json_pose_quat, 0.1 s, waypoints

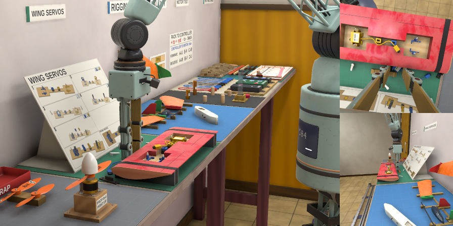R 802 110 33, 0 0 -100, 63 78 0, 47. Base. Camera 1166 1566 504, -31 -92 -23, -95 31 0
{"arm": {"position": [0.802, 0.110, 0.033], "rotation": [0.000, -0.334, -0.943, -0.002], "gripper": 0.047}, "base": [0.000, 0.000, 0.000]}

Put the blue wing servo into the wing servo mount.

{"arm": {"position": [0.802, 0.110, 0.034], "rotation": [0.000, -0.334, -0.943, 0.000], "gripper": 0.025}, "base": [0.000, 0.000, 0.001]}
